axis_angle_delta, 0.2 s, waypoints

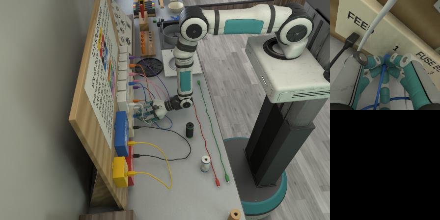R 674 -36 94, 94 0 -34, -10 -95 -29, 15, tips 0 -17 145, 14 -4 145, 8 12 144, -9 12 145, -14 -5 145. Base. Camera 561 767 1059, -1 -65 -76, -100 8 -5

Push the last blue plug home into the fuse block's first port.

position: -0.4 0.1 0.3; rotation: -0.07 1.00 0.00 0.6; gripper: 4.6; thumb: 0.0 -1.5 0.1; index: 1.7 -0.6 0.2; middle: 1.2 1.4 0.2; ring: -1.0 1.4 0.2; little: -1.6 -0.5 0.2
base: 0.0 0.0 0.0
